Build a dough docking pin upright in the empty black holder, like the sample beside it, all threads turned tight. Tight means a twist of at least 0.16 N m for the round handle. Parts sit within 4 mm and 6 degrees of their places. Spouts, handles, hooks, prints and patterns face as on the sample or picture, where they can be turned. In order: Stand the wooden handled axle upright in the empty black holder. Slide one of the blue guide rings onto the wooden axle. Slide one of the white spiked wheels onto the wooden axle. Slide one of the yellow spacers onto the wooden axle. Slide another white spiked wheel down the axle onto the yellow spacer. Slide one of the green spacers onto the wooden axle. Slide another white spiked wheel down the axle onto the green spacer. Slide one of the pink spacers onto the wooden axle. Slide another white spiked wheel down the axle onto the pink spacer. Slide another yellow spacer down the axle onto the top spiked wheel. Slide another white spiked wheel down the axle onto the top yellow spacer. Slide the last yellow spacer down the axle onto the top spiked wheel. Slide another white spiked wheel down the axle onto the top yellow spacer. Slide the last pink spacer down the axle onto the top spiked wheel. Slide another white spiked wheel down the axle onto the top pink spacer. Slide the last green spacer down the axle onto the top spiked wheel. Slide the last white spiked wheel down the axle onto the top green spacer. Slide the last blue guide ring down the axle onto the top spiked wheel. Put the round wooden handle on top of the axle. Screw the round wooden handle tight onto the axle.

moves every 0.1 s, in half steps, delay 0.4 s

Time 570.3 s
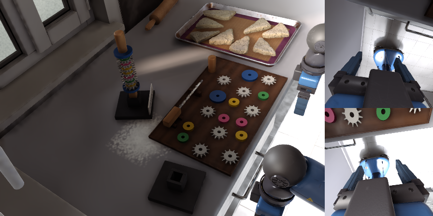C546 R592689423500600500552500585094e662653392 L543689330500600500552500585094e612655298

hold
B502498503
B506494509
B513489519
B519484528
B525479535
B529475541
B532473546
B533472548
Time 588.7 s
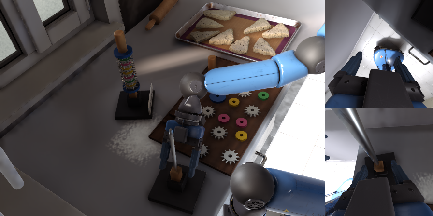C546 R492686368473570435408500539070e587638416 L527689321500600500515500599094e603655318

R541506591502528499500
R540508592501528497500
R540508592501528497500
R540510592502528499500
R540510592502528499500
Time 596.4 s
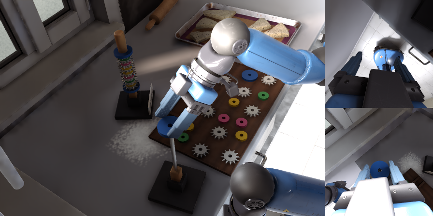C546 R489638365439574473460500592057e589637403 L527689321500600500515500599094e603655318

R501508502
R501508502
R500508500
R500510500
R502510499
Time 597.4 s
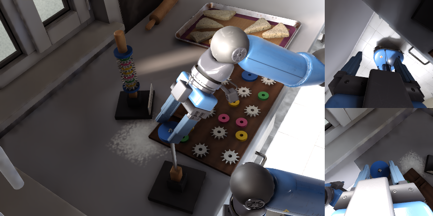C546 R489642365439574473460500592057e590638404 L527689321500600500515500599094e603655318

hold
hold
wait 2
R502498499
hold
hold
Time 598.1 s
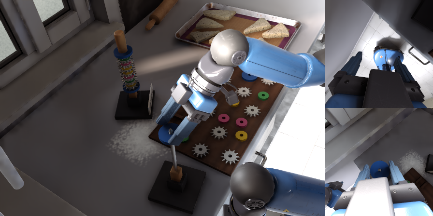C546 R489644365439574473460500592057e591639404 L527689321500600500515500599094e603655318

hold
R500520500
R500542500
R500560500
R500572500
R500574500
R503574501
R503572501
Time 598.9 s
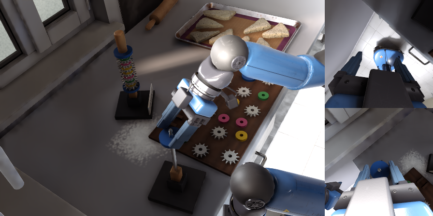C546 R489648365439574473460500592057e593640405 L527689321500600500515500599094e603655318

R500570500
R500556500
R501540502
R500526500
R500514500500500500513
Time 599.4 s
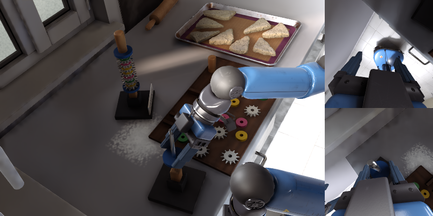C546 R489669365439574473460500592057e598644407 L527689321500600500515500599094e603655318

R502506499
hold
hold
hold
hold
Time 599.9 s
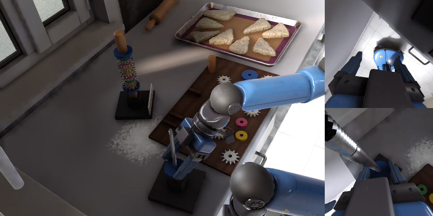C546 R489679365439574473460500592057e600645407 L527689321500600500515500599094e603655318

R513484507
R529472516500500500478
R550482532
R561502548500504500500
R555522566500510500500
R540536576500514500500
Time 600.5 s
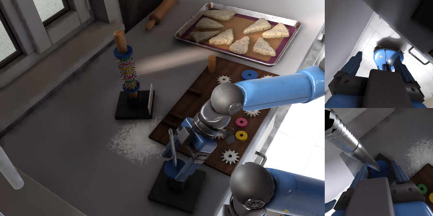C546 R490678365439574473460500592070e601646407 L527689321500600500515500599094e603655318

R528546579500514500500
R520552573500514500500
R516554558502512499500
R512552539502508499500
R507540521
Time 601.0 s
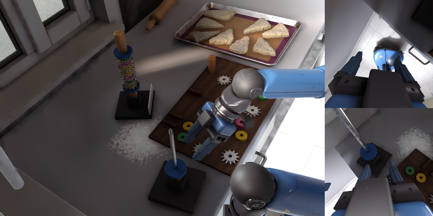C546 R503680380437574477466500594048e615654415 L527689322500600500515500599094e603655318

R504526507
R501512502
hold
hold
R499512498
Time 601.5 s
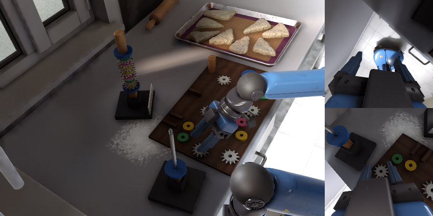C546 R507694394436574483474500597048e623656419 L527689321500600500515500599094e603655318

R501524497
R502524499
R500516500
R500508500
hold
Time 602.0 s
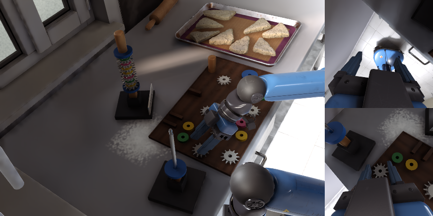C546 R507697394436575483474500597048e624656419 L527689321500600500515500599094e603655318

hold
R500500500500500500460
R500500500500500500460
R500498500500500500460
R500498500500500500460
R500500500498500501490
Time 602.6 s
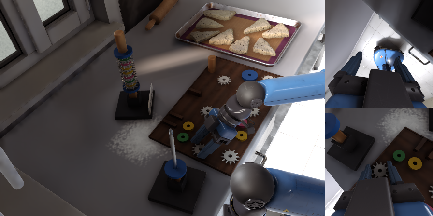C546 R507701394436575483474500597048e624656419 L527689321500600500515500599094e603655318

R500500500498500501490
R503500501500500500490
hold
R500500500
hold
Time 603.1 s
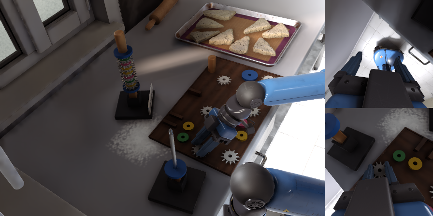C546 R507701394435574482474500597034e624656419 L527689321500600500515500599094e603655318

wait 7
R499478498
R498452497
R495430491500498500500
R490414483500496500500
R485408476500494500500
R483408473500492500500
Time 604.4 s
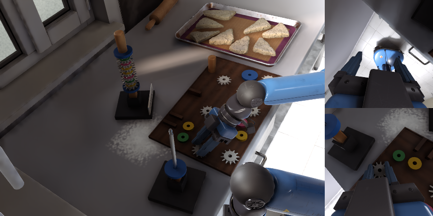C546 R507699394435574483474500597034e624656419 L527689321500600500515500599094e603655318

R482408471500492500500
R482408471500492500500
R482408471500494500500
R482408471500494500500
R483406473500492500500
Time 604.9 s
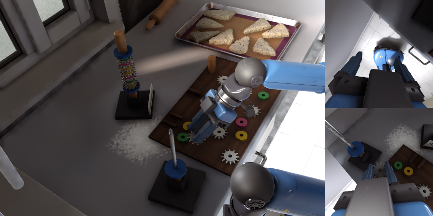C546 R504676389436574480470500595034e617654417 L527689321500600500515500599094e603655318

R482410471500492500500
R476418461500494500500
R471432452500494500500
R466462448
R465492446
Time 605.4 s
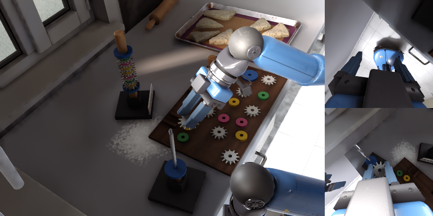C546 R499650381438574476463500593034e602648412 L527689321500600500515500599094e603655318

R475506459
R486506476
R495502491
R499500498
hold
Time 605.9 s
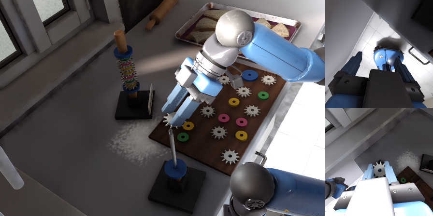C546 R491636368439574473460500592034e590638405 L527689321500600500515500599094e603655318

hold
hold
R501504502
R501508502
R501510502
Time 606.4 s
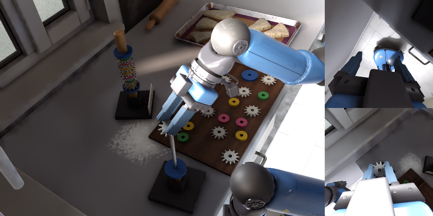C546 R489637365439574473460500592034e589637403 L527689322500600500515500599094e603655318

R501510502
R500512500
R500512500
R500510500
R500510500
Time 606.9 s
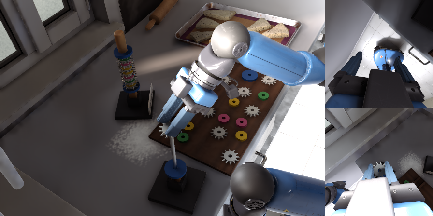C546 R489639365438574473460500592034e589637403 L527689321500600500515500599094e603655318

R500510500
R501510502
R503506501
hold
hold
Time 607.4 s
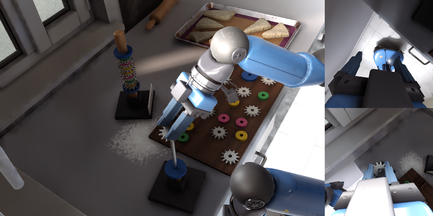C546 R489642365439574473460500592034e590638404 L527689321500600500515500599094e603655318

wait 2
R500524500
R500552500
R500572500
R500582500
R500586500
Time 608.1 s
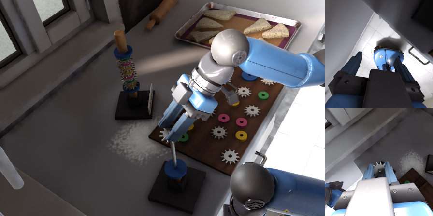C546 R489644365439574473460500592034e591639404 L527689321500600500515500599094e603655318

R500582500
R503570501
R503554501
R500536500
R500520500500500500514
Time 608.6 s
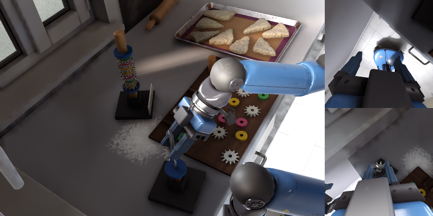C546 R489663365439574473460500592034e597643406 L527689321500600500515500599094e603655318

R500508500
hold
hold
hold
hold
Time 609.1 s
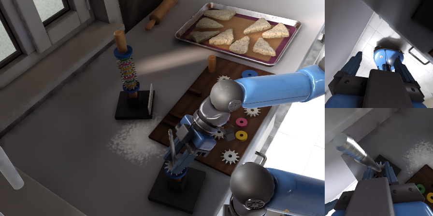C546 R489677365438574473460500592034e599645407 L527689321500600500515500599094e603655318

hold
hold
R517484506
R537472516
R559480532
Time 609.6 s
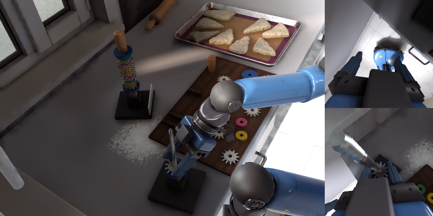C546 R489677365439574473460500592048e599645407 L527689321500600500515500599094e603655318

R577498544
R583514555
R580522561
R576528563
R573532562
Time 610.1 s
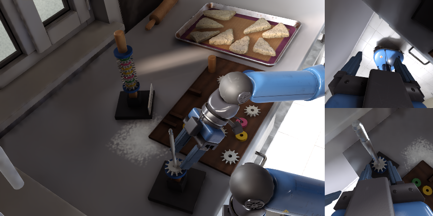C546 R496673369438574473460500592048e606649410 L527689321500600500515500599094e603655318

R573532565
R574532564
R573532562
R570536560
R557544549
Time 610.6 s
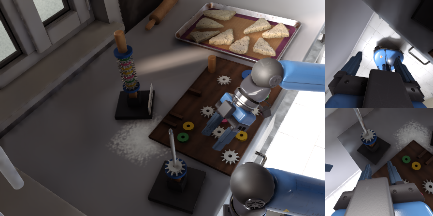C546 R518679385438574473460500592048e629658419 L527689322500600500515500599094e603655318

R543548536
R523542521
R509530509
R501516502
hold
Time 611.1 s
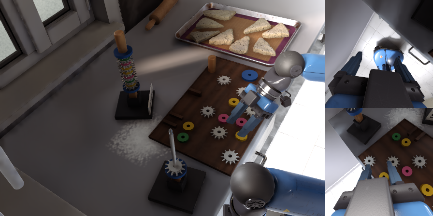C546 R537689402438574473460500591048e652659424 L527689322500600500515500599094e603655318

hold
hold
hold
R502510499
R501522497
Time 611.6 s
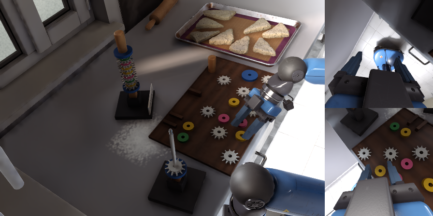C546 R540696405439574473460500592048e656658423 L527689321500600500515500599094e603655318

R499524498
R500516500
R501508502
hold
hold
R500500500500500500460
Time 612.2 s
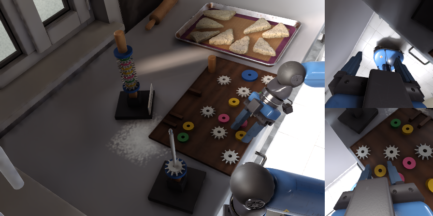C546 R540700404438574473460500592048e656658424 L527689321500600500515500599094e603655318

R500500500500500500460
R500500500500500500460
R500498500500500500462
hold
hold
hold
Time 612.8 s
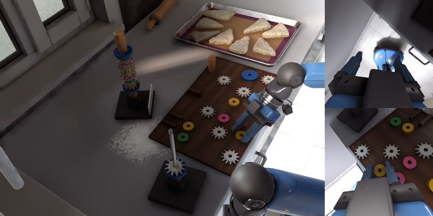C546 R540701405439574473460500592035e656658424 L527689321500600500515500599094e603655318

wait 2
R499476498
R495450496
R481432486
R464422472
R452420463
R445424459
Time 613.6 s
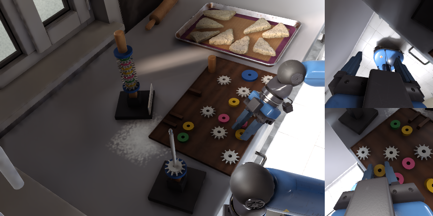C546 R540697404438574473460500592034e656658424 L527689321500600500515500599094e603655318

R444426458
R444426458
R444424458
R447424458
R447426458
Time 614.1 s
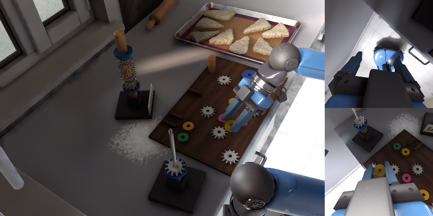C546 R528676396439574473460500592034e641659423 L527689321500600500515500599094e603655318

R444426458
R444426458
R444424458
R444428456
R443436454
